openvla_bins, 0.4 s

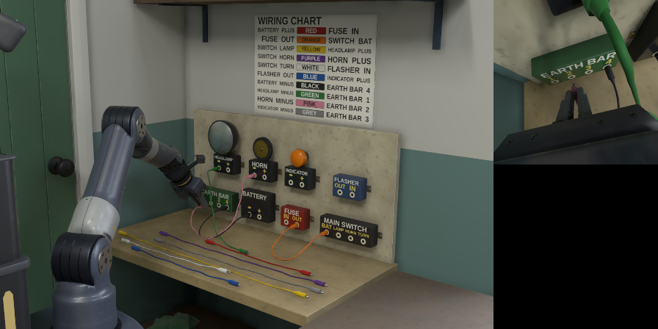R -145 126 2107, 42 64 65, 76 14 -64, 10. Base. Camera 1432, 0 -98 -22

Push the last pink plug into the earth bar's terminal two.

137 125 138 128 128 128 1 128 128 128
